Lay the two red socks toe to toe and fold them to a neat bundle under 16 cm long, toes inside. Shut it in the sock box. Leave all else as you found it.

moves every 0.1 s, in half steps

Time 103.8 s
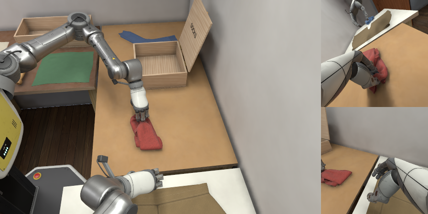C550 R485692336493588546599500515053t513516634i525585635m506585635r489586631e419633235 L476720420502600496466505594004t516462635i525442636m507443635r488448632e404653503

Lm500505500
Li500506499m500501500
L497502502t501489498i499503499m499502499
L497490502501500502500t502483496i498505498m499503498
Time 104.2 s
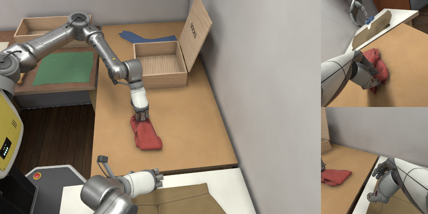C550 R485692336493588546599500515053t513516634i525585635m506585635r489586631e419633235 L476720420502600496466505594003t516464635i525445636m507444636r488448632e405653503

L497474499t503479493i498508496m499505497
L498456494503500501500t503479493m500506497
L500446490504502502500t502479494
L503444483t502479494
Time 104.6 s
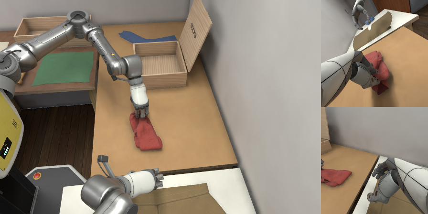C550 R485692336493588546599500515053t513516634i525585635m506585635r489586631e419633235 L476712419501600498466503594001t516462636i525447635m507445635r488448632e405649503

L505450479503502501500t503479493i497508497e520474484
L506460481t503478493i497508497m499507498
L504470485503500501500t503478493
L502484492t503479493
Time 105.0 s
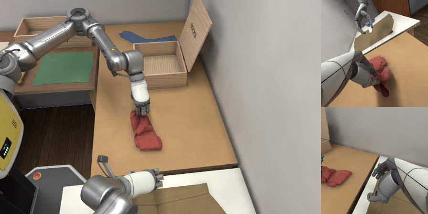C550 R485692336493588546599500515053t513516634i525585635m506585635r489586631e419633235 L478704415501600499467501594000t516461636i524446636m506445636r488448632e408645500

Lt503479493m500506497
Lt503479493
Lt503479493
L499496496501500502500t503479493
L504490481507502503500t503479493
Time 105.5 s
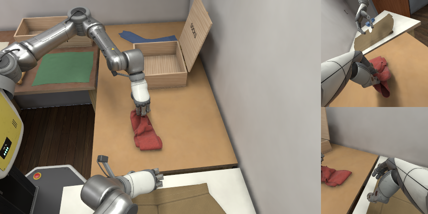C550 R485692336493588546599500515053t513516634i525585635m506585635r489586631e419633235 L478703414500600500467500594000t516461636i524446636m507445636r488448632e409644500

L509484464512504504500t503479493
L515482451514504503500t503479493
L517486444514504503500t503479493
L518496441513504505500t503479493
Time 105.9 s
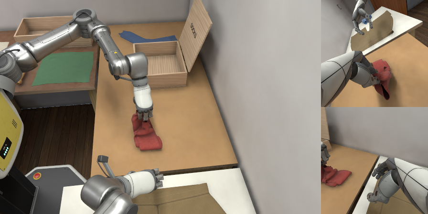C550 R485692336493588546599500515053t513516634i525585635m506585635r489586631e419632235 L481700405497600509470490595000t516462636i524446636m507446636r488448632e419642491

L519506443513502505500t503479493e555494435
L518518446514502503500t503479493e549496437
L516526450513504501500t503479493
L513532455514504503500t503479493
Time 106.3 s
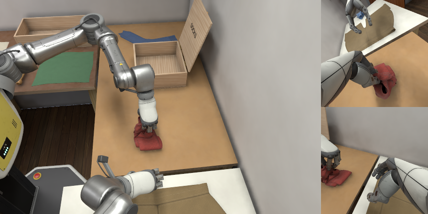C550 R485692336493588546599500515053t513516634i525585635m506585635r489586631e419632235 L485704394494598519472480594000t516462636i524446636m507446636r488448632e429641477

L511532463514504503500t503479493
L507526471512504504500t503479493
L503518483511502502500t502479493m499505497
L500508493507502500500t501487495i500502499m500499498r500494500
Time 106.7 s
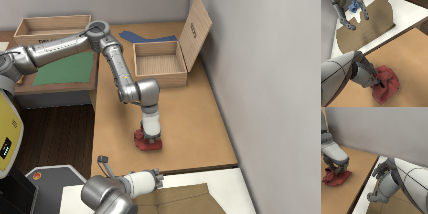C550 R486692335493588546599500515053t513516634i525585635m506585635r489586631e419632235 L487710388492595529475470592000t516462636i524446635m507446636r488448632e435643467

L499500498t500501498i501489501m500488499r500489500
L498498501500500500500t499509499i500482501m500486500r500477502
Lt498512499i500482499m500484500r500484500
Lm500491500
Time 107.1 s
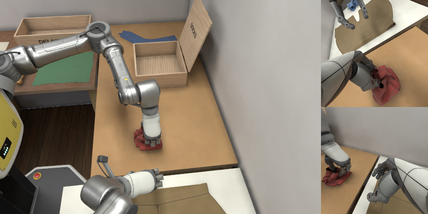C550 R485692336493588546599500515053t513516634i525585635m506585635r489586631e419632235 L487710388491595530476469592021t516468634i525431636m507431635r488428633e436643466

Lt499504500i500496499m500496500
hold
L498494501499500498500t500501500i500499500m500499500r500498500
L499482496493506497500t500501500m500498500
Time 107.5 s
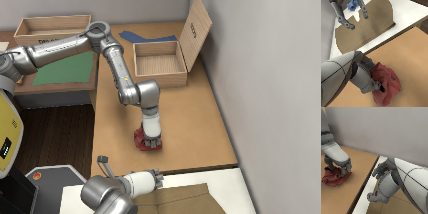C550 R485692335493588546599500515053t513516634i525585635m506585635r489586631e419632235 L487710387492595530476469592030t515472634i525427635m507427635r488427632e436643466

L502466489489510498500
L506448488486512497500m500499500
L512440492484512499500t500502500i500498500m500498500r500498500
L513444505484510499500t499504500i500496500m500496500r500495500
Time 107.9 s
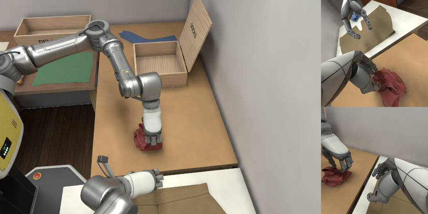C550 R485692335493588546599500515053t513516634i525585635m506585635r489586631e419632235 L489701385496598521483478596032t515473634i525425635m507425635r488425632e435641467

L515456519486510497500r500496500e492492513
L514470527486512497500
L510482525486510497500
L505494514492506498500
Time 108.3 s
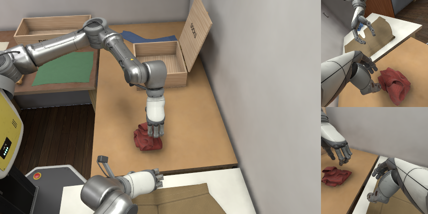C550 R485692336493588546599500515053t513516634i525585635m506585635r489586631e419632235 L493694388499599511491489599039t514477634i525422635m507421635r488421632e433641471

hold
hold
hold
hold
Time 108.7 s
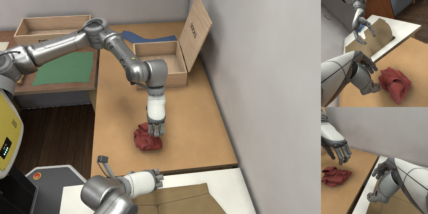C550 R485692336493588546599500515053t513516634i525585635m506585635r489586631e419632235 L493694389499599510491490599040t514477634i525422635m507421635r488421632e433642471

L497498502
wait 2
L490500517500498500500t501495500i500503500m500504500r500504500
L478504535t501492500i500507500m500507500r500508500
L467508557500496500500t502489500i500510500m500510500r500511500
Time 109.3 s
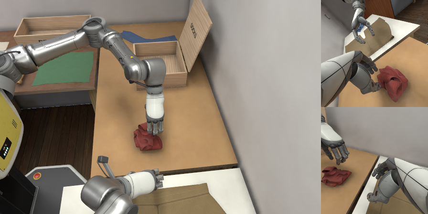C550 R486692335493588546599500515053t513516634i525585635m506585635r489586631e419632235 L491694392499599511491489599032t515473634i525425635m507425635r488425632e431642475

L460510569t501496500i500507500m500505500r500506500
L456518574501496502500t501497500i500505500m500505500r500505500
L458528570501496502500t500500499i500501500m500501500e454506556
L468538556501496502500t500495499i500503499m500502499
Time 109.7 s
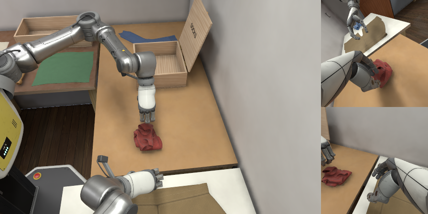C550 R485692336493588546599500515053t513516634i525585635m506585635r489586631e419632235 L483699407499599511488489599019t516467634i525432635m507432635r488433632e421643488

L477542538501496502500t500500501i500502500m500502500
L488538521500496500500t500502500i499500500m500501500
L494530509500496500500t500497499i499503500m500502500
L498516504t500498500i500501500m500501500
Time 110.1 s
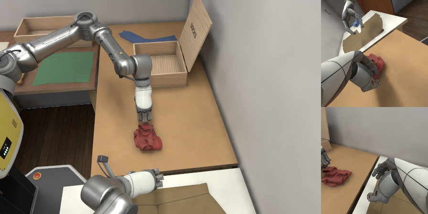C550 R485692336493588546599500515053t513516634i525585635m506585635r489586631e419632235 L480706412498599511485489598018t516467634i524434635m507433635r488433632e417646493

Lt500495499i500502499r500504500
Lt500492498i500503499m500502499r500505500
Lt500501500i500499500m500501500r500500499
Lt499503501m500500501
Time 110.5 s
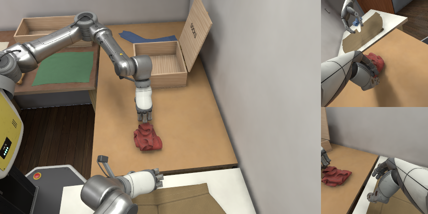C550 R485692336493588546599500515053t513516634i525585635m506585635r489586631e419632235 L480707413498599511484489598008t517460633i524437634m507435635r488437632e417647493

Lm500499501r500497500
L498504497
L502514489
L508522480500498500500
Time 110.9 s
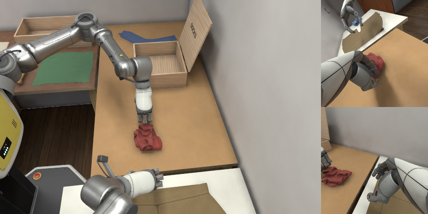C550 R485692336493588546599500515053t513516634i525585635m506585635r489586631e419632235 L480709412498599511484489598014t516464634i524435635m507434636r488434631e418647492

L512520472
L513516469499498498500
L513512466
L515508465499498498500
